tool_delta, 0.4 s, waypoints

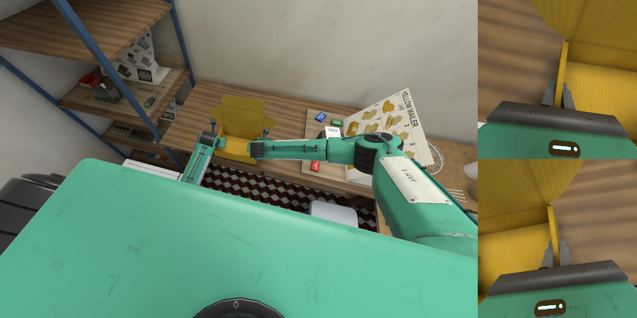R 110 732 468, 14 82 56, 97 1 -25, 9. L -112 751 525, 10 83 56, 97 4 -24, 13. Base. Head 15 61. Camera 777, 0 88 48, 100 0 0

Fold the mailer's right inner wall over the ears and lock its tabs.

R500499500501500500499 L497501504500501500499 B500500500 E500500
